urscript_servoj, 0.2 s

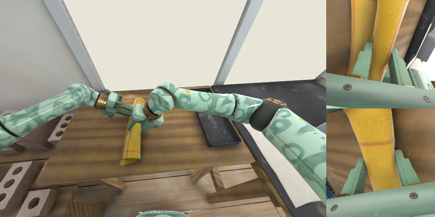R joints 86 13 -84 100 -121 72 -122, 453 116 33, -4 56 -83, 7 -82 -56, 44. L joints 69 54 -65 98 132 -62 44, 539 144 35, 7 -82 -57, 3 -57 82, 26. Torso joints 207. Base. Camera 205 1 437, 67 1 -74, 1 -100 0
servoj([1.5045, 0.2314, -1.4589, 1.7380, -2.1155, 1.2518, -2.1206]) # right
rq_move(154) # right
servoj([1.2004, 0.9352, -1.1303, 1.7045, 2.3109, -1.0895, 0.7644]) # left
rq_move(194) # left
set_torso([0.207])
set_base([0.000, 0.000, 0.0000])

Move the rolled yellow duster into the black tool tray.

servoj([1.5042, 0.2314, -1.4594, 1.7370, -2.1166, 1.2499, -2.1234]) # right
rq_move(168) # right
servoj([1.2009, 0.9317, -1.1311, 1.7018, 2.3096, -1.0896, 0.7650]) # left
rq_move(168) # left
set_base([0.000, 0.000, 0.0001])
